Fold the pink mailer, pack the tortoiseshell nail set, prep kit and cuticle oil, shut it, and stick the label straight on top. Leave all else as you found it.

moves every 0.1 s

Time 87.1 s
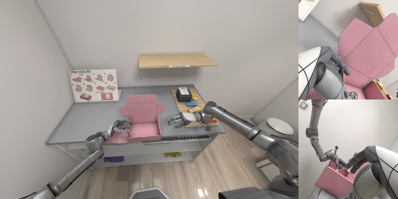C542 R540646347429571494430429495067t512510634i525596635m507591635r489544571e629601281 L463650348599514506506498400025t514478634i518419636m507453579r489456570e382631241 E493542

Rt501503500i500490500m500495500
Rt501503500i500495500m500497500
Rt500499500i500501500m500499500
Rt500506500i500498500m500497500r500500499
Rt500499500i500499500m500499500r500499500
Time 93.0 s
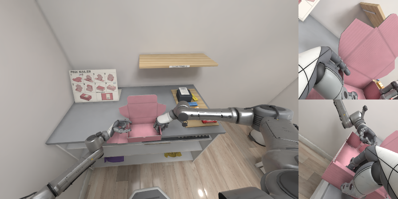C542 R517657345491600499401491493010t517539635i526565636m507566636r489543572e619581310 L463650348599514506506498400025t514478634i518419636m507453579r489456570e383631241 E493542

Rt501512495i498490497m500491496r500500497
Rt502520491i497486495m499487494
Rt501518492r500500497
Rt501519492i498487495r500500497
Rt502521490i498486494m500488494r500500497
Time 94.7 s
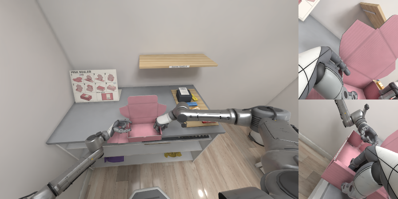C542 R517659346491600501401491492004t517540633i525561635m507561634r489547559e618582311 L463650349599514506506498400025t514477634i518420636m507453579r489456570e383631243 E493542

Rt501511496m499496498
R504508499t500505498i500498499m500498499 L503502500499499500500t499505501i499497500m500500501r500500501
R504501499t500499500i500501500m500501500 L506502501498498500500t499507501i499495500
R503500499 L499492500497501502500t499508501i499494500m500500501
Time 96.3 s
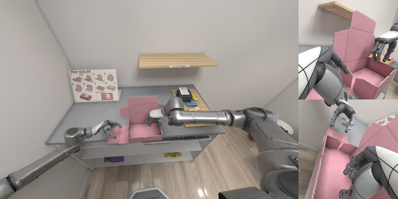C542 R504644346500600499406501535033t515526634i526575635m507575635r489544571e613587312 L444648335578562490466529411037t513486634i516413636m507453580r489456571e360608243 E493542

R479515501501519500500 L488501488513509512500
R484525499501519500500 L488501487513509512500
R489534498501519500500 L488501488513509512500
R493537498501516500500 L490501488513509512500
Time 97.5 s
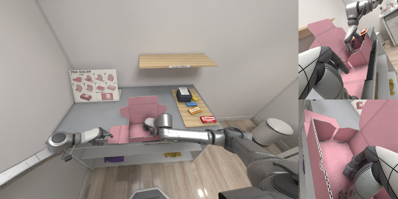C542 R496664347500600499424500565033t514525634i525574635m507574635r489544571e600613304 L429653324534592518421538452037t513486634i516413636m507453580r489456571e352596234 E493542

L495505490514506513500e499500486
Ri500502501m500503501 L495506490514505513500e498497487
L496507491514504513500
Ri500503501m500503501 L496508491514504513500
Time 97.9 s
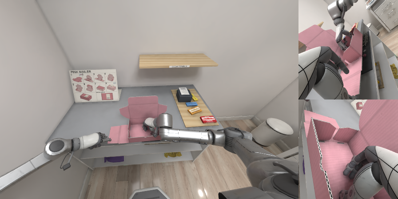C542 R496664347500600499424500565033t514525634i525574635m507575635r489544571e600613304 L427655321518592535412531465037t513486634i516413636m507453580r489456571e351595228 E493542

Rt500502501 L498508491515504513500
Rm500503501 L498509491515503513500
L499510492515503513500
Rt500502500i501504501 L499510492515503512500
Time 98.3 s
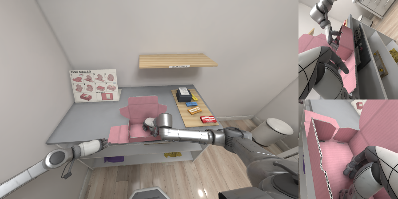C542 R497664347500600499424501565033t514526635i525575636m507576635r489544571e600613304 L425659318506585552406522474037t513486634i516413636m507453580r489456571e351594223 E493542

Ri501504500 L499510491515503512500
L498511491515503513500
Rt500502499 L499511492515503513500e500499494
L499512493515503512500e499497499
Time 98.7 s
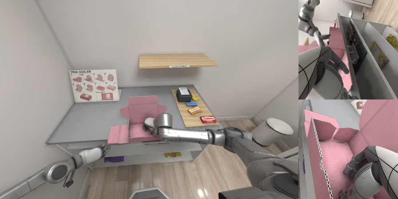C542 R497664347500600499424501565034t514526634i526576635m507576635r489544571e600613304 L424663316493570572402509482037t513486634i516413636m507453580r489456571e351595218 E493542

L498514495515504512500e496493509
L496519503515505510500e491486533
L495523511516507507500
L496517510510506503500
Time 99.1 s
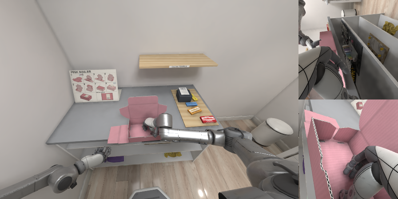C542 R496664347500600499424500565034t514525634i526576635m507576635r489544571e600613304 L422671318492551586400500491037t513486634i516413636m507453580r489456571e349591229 E493542

Ri500502501 L498507504504503501500
hold
hold
hold
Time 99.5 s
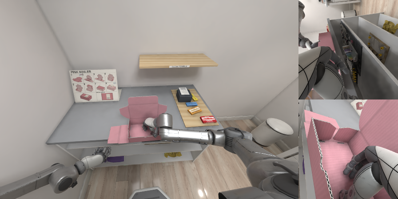C542 R496664347500600500424500565034t514525634i526576635m507576635r489544571e600613304 L421671318493549587400499492037t513486634i516413636m507453580r489456571e349590232 E493542

Le501503495
Le503507489
Ri500502501 Le504509486
Rt501503500 Le504508487
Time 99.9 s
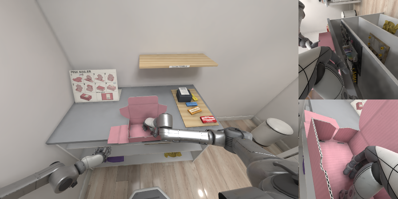C542 R496664347500600500424500565034t514525634i526576635m507576635r489544571e600613303 L422671318493550587400500492037t513486634i516413636m507453580r489456571e350592229 E493542

Le503506490
hold
Rt501504500
hold
hold
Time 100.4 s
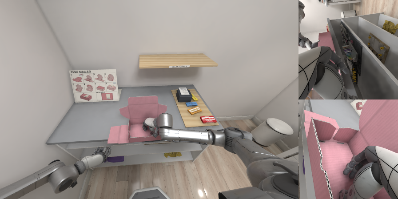C542 R496664347499600500424500565034t514525634i526576636m507576635r489544571e600613304 L421671318493550587400500492037t513486634i516413636m507453580r489456571e350594226 E493542

L500500507
L500500514500499500500
Ri499502500 L500500518
L500497516
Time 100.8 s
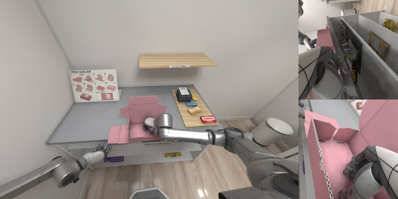C542 R496664347500600499424500565034t514526634i526576636m507576635r489544571e600613304 L421672324492550586400500491037t513486634i516413636m507453580r489456571e351595229 E493542

L503482511499500500500
L506466505498500500500
Ri500501500 L508457501498500500500
L510457501498499499500i500499500e497493489
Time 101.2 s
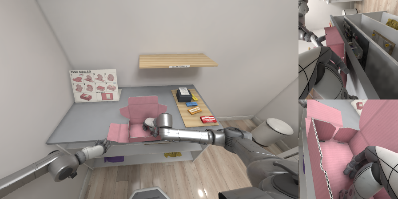C542 R497664347500600499424500565034t514526634i525576635m507576635r489544571e600613304 L423658326492552585400499491037t513486634i516413636m507453580r489456571e349592229 E493542

Rt501504499 L515461503497500497500e499498494
L521464505497500494500e501503500
Ri501500500m500501501 L527468505495500492500e504509505
L531471505494500492500i499499499e507515510
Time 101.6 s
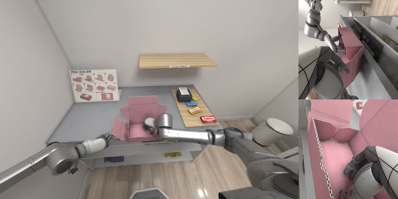C542 R497664347500600500424500565034t514526634i525577635m507576635r489544571e600613304 L433645327496558581401507491037t513486634i517413636m507453580r489456571e350592228 E493542

Rt500503500 L535476507492501492500
Rt500506499i500498500m500498500r500500499 L537481508489501491500
Rt501510498i499496499m500495499r500500497 L535487510486502491500
Rt501511498 L533492512485503491500e510511539
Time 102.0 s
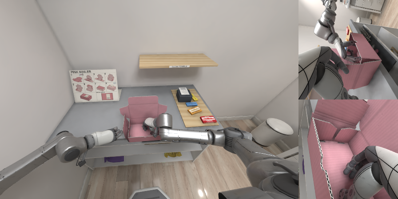C542 R496664347500600500424500565029t515529633i525576635m507574635r489544569e600613304 L447638330506570571402517491037t513486634i516413635m507453580r489456571e354601236 E493542

Rt500509498r500500497 L529497513484504491500
Rt500504500r500500497 L524502513483504491500i499498501
Rt499500500i500498500m500501500r500500497 L522504513483504491500
Rt499497501r500500497 L520505513483505491500
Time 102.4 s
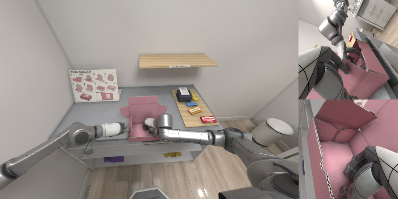C542 R496664347499600500424500565023t516534633i525576634m507572634r489544565e600613303 L457640334519584551404527491036t513486634i516415636m507453580r489456571e359603252 E493542

Rt499496501i500498501m500502501r500501498 L517507513482505492500i500498500
Rt499495501i500499501m500502501r500501500 L513510514482505494500i500496500
Rt499494501r500500502 L510512515482506495500i500495500
Rr500500503 L508513516482506496500
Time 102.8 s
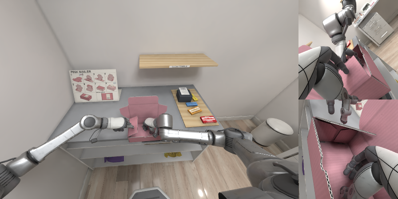C542 R496664347499600500424499565026t516532633i525575635m507573635r489544565e600613303 L462644339530592526406534491037t513486634i516413635m507453580r489456571e365607263 E493542

Rt499495501r500499503 L507514515482506496500i500496500
Rm500502500r500500503 L506514513483506497500i501498500
L504509508489504498500
Rt499495501 L502504503
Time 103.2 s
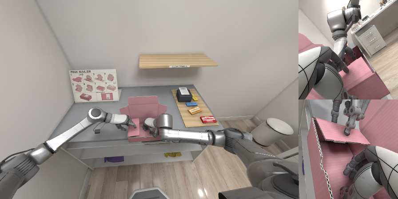C542 R496664346499600500424499565027t516531633i525575635m507575635r489544569e600613302 L464648342536593505407536491038t513486634i517410635m507453580r489456571e373610272 E493542

R504508497r500500501 Li500501500
hold
L501501500500500502500t500501500
L506506501498501507500t501497500i500505500
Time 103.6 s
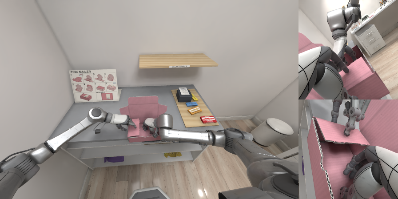C542 R496664347499600500424499565027t516531633i525575635m507575635r489544569e600613302 L464649342534594505407534491038t512486634i516410635m507453580r489456571e373610273 E493542

Rr500499501 L510511501497502513500t501494500i500509500
L511512501497501518500t502491500i500511500
L507511501498500520500t501492500i500511500
L504510500498500520500t501492500i500499500
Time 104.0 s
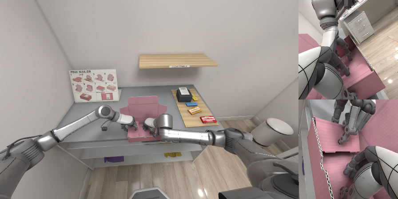C542 R496664346499600500424499565028t515531633i525575635m507575635r489543570e600613302 L467654343510599501401510491025t514479635i516422635m507453580r489456571e375602284 E493542

L502510500498500519500t499498499i500504499
R503508498 L502510500498500520500t499498499i500505499m500500498r500500499
L503509500499500520500t500496499i501511499m500500497r500500498
L503508500499500520500t500496499i501508499
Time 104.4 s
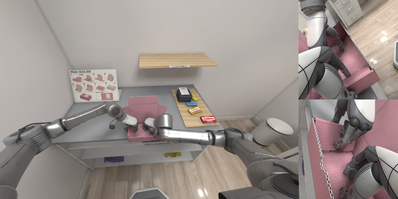C542 R496664346499600500424499565028t515531633i525575635m507575635r489543570e600613302 L466658343486599499401486491021t514477634i517426635m507453578r489456570e380594296 E493542

L502507500498500519500t500495499m500500498r500500498
L501505499498500516500t500494499i500503500
L500503499499500514500t500493499i500503500m500500499
L499503499499500511500t500492499i500504500m500500499r500500499
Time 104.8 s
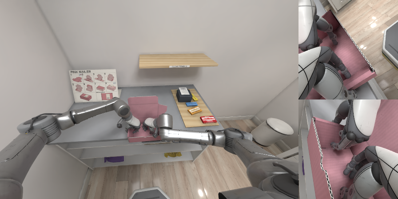C542 R496664346499600500424499565028t515531633i525575635m507575635r489543570e600613302 L465660343461592497408461492016t515474633i517429634m507453576r489456568e388590304 E493542

L499502500499500508500t500491499i500506499m500500498r500500498
L499502499500500505500t501489498i501508498
Lt501488498i501510498
L498503500t501486497i501511498m500499499r500499499
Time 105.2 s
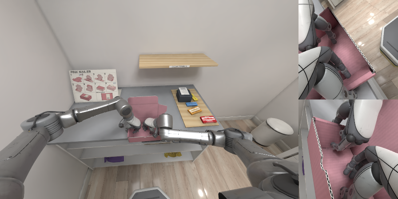C542 R496664346499600500424499565028t515531633i525576635m507575635r489543570e600613302 L465660343458591497410458492018t514475634i517429634m507453575r489456566e390588307 E493542

Lt501485497i501512497m500499499r500499499
Lt501485497i502513497m500499498
L498504500t501484497i502515497r500500499
L497505499t501483496i502516496r500500499
L496507499t501482496m500500499r500500498
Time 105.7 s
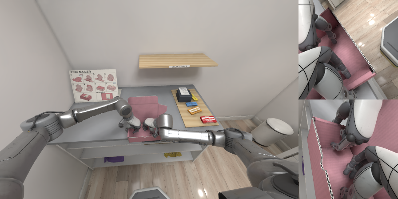C542 R496664347499600500424499565028t515531633i525576635m507575635r489543570e600613303 L465660343459591497409459492017t515474633i517429635m507452572r489455565e390589306 E493542

L495508499t501481496i502517495
L495508499499500504500t501481495i502518494m500500499
Lt501480495i502519494m500500499r500499499
Lt501480495i503519494m500500499
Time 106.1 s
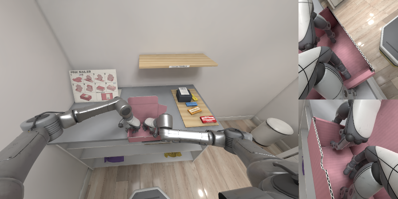C542 R496664347498600500424499565028t515531633i525576635m507575635r489543570e600613303 L464660343458591496410458492012t515471632i517432634m507452572r489455563e390589307 E493542

Lt501481495i503518494m500500499
Lt501481495m500500499r500500499
Lt501479494i503516494
Lt501479493i503515494m500499499r500500499
